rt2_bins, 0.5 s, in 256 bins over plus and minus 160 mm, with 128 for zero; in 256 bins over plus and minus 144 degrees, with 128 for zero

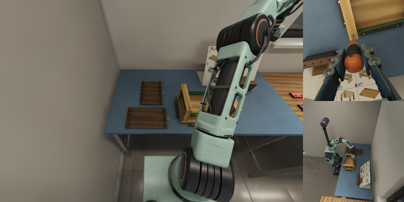R 539 -359 321, 0 0 -100, -2 100 0, 31. Base. Head 0 53. Camera -5 135 688, 61 0 -79, 0 -100 0

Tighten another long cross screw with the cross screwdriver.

0 130 128 121 128 128 128 215 128 128 128 128 128
